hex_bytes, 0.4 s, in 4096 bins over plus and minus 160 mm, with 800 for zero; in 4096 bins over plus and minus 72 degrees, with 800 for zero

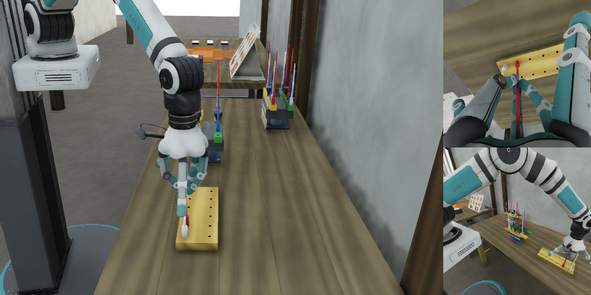R -75 435 733, 0 100 0, 94 0 35, 3, tips 0 -8 147, 109 -35 133, 6 8 148, -6 7 148, -113 -37 129. Base. Camera 561, 1 42 91, 100 -2 0

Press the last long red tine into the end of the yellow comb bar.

8027FB7DD800800800FF68007FE7EF7C880D8377DE7C87E57F57FD7DC83D80E83B800800800
